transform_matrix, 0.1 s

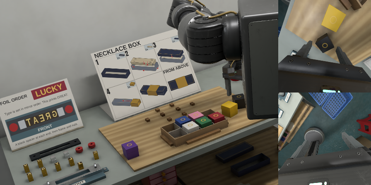R 445 -389 381, 0 0 -100, 0 -100 0, 110. L 573 180 60, 0 0 -100, 51 86 0, 80. Base. Camera -1021 213 832, 89 20 -41, 15 -98 -16
right matrix: 1.000 0.000 0.000 0.445 0.000 -1.000 0.000 -0.389 0.000 0.000 -1.000 0.381; gripper: 0.110
left matrix: -0.858 0.513 -0.002 0.573 0.513 0.858 0.000 0.180 0.002 -0.001 -1.000 0.060; gripper: 0.080
base: 0.000 0.000 0.000

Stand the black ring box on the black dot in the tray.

right matrix: 1.000 0.000 0.000 0.445 0.000 -1.000 0.000 -0.388 0.000 0.000 -1.000 0.381
left matrix: -0.858 0.513 -0.001 0.573 0.513 0.858 -0.001 0.180 0.000 -0.001 -1.000 0.055
